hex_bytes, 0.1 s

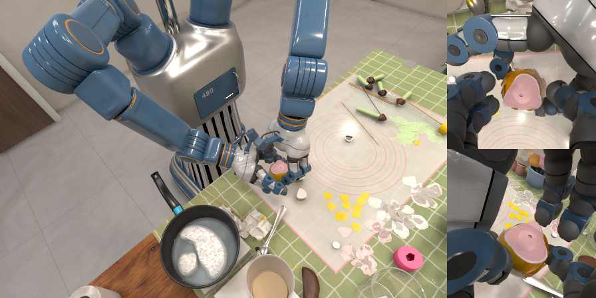R 54 559 337, 93 32 -20, -11 -27 -96, 66, tips 0 -33 115, 15 78 110, -16 32 118. L 58 532 335, -19 95 -26, -59 9 80, 50, tips 0 37 116, 15 -35 117, -15 -36 118. Camera 681, -12 80 59, 99 15 0

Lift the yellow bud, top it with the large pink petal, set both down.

8008008008008008008ED8008008008008008008008008008008008008008008008F9800800800800800800800800800
